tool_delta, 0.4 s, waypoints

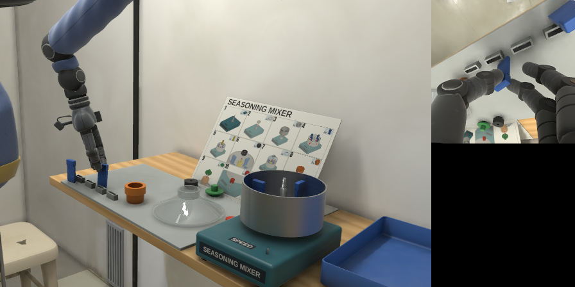R -335 433 1368, 28 96 -4, -19 10 98, 15, tips 0 -11 176, 15 38 178, -15 16 179. Base. Camera 523, 1 25 97, 100 -5 0

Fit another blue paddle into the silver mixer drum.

R457466448501500502485t500508497i500500500m500489496 B500500500
